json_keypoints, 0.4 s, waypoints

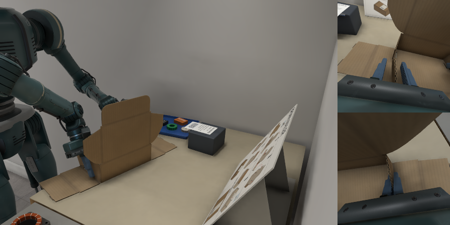R 444 -113 871, 42 -19 -89, -41 -91 0, 3. L 502 106 889, 76 -43 -49, -49 -87 0, 38. Base. Camera 896 -819 1408, -25 89 -37, 96 28 3
{"right": {"points": [393.8, -90.3, 977.4, 449.1, -102.9, 871.0, 439.8, -123.5, 871.0]}, "left": {"points": [410.9, 158.2, 947.2, 487.8, 81.2, 888.9, 516.4, 131.6, 888.8]}, "base": [0.0, 0.0, 0.000]}

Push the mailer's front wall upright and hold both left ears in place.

{"right": {"points": [397.5, -90.0, 973.7, 449.8, -101.0, 865.6, 439.9, -123.3, 865.9]}, "left": {"points": [439.1, 138.8, 954.3, 512.8, 63.7, 889.8, 541.5, 114.1, 889.9]}, "base": [-0.4, 0.2, 0.000]}
